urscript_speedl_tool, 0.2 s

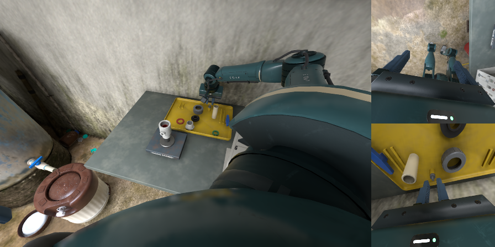R 135 482 630, 10 94 32, -96 1 27, 19. L -315 243 5, 0 100 0, 71 0 71, 110. Base. Head -45 46. Camera 1340, 0 72 69, 100 0 0

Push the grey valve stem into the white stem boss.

speedl(in_tool([-0.002, 0.000, 0.003, 0.00, 0.00, 0.00]), a=5) # right
rq_move(212) # right
speedl(in_tool([0.000, 0.000, 0.000, 0.00, 0.00, 0.00]), a=5) # left
rq_move(0) # left
set_base([0.000, 0.000, 0.00])
set_head([0.00, 0.00])
